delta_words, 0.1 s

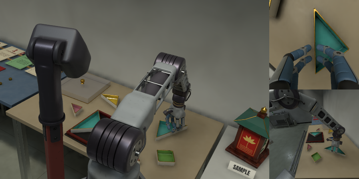R 303 973 1274, 0 100 0, -56 0 83, 13, tips 18 -14 147, 18 15 147, -18 15 146, -18 -15 147. Base. Camera 1027, 5 51 86, 100 -9 0

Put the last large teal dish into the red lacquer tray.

R down 2 away 1 open 1t500500500i500500500m500500500r500500500 B500500500
